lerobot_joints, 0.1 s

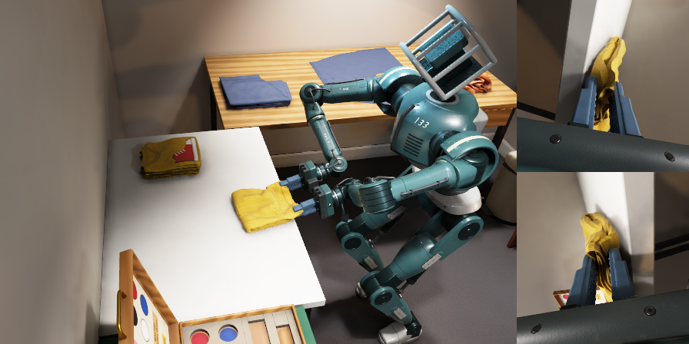R joints 78 26 -120 115 -16 -87 26, 508 -58 28, 97 11 -19, -19 -1 -98, 15. L joints 88 12 -131 114 3 -102 41, 497 68 25, 97 9 -21, 21 0 98, 15. Torso joints 301. Base. Camera 920 1138 1100, -20 -75 -63, -97 23 4
{"right_j1.pos": 77.9, "right_j2.pos": 25.6, "right_j3.pos": -119.9, "right_j4.pos": 115.2, "right_j5.pos": -16.0, "right_j6.pos": -87.3, "right_j7.pos": 26.0, "right_grip.pos": 14, "left_j1.pos": 87.8, "left_j2.pos": 12.1, "left_j3.pos": -131.0, "left_j4.pos": 113.5, "left_j5.pos": 3.0, "left_j6.pos": -102.0, "left_j7.pos": 40.8, "left_grip.pos": 14, "t1.pos": 301.1, "forward.pos": 0.0, "left.pos": 0.0, "turn_left.pos": 0.0}

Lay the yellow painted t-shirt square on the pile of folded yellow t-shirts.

{"right_j1.pos": 77.5, "right_j2.pos": 25.6, "right_j3.pos": -120.1, "right_j4.pos": 114.9, "right_j5.pos": -16.4, "right_j6.pos": -87.3, "right_j7.pos": 26.4, "right_grip.pos": 8, "left_j1.pos": 86.5, "left_j2.pos": 12.5, "left_j3.pos": -130.4, "left_j4.pos": 113.1, "left_j5.pos": 1.9, "left_j6.pos": -102.2, "left_j7.pos": 39.9, "left_grip.pos": 8, "t1.pos": 300.5, "forward.pos": 0.1, "left.pos": 0.1, "turn_left.pos": 0.0}
